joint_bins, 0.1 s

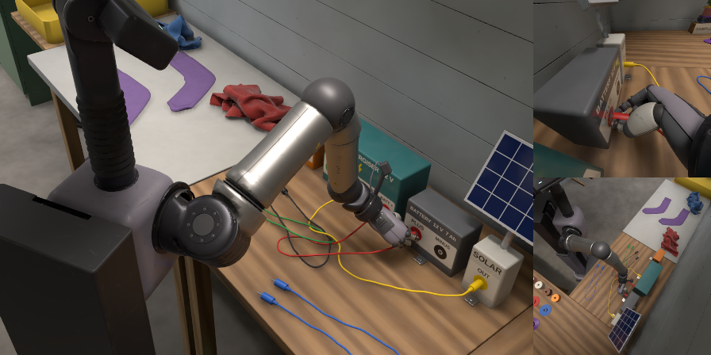R joints 126 20 -6 105 78 52 44, 472 -418 55, 62 -42 -66, -66 -74 -16, 3, tips 9 28 104, 13 50 107, 6 38 55, -8 35 49. Torso joints 761. Base. Camera -513 -517 974, 71 32 -63, 42 -91 0

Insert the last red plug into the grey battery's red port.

126 124 126 135 114 132 144 33 128 127 128 127 129 129 128 128 131 128 127 128 128 128 128 128
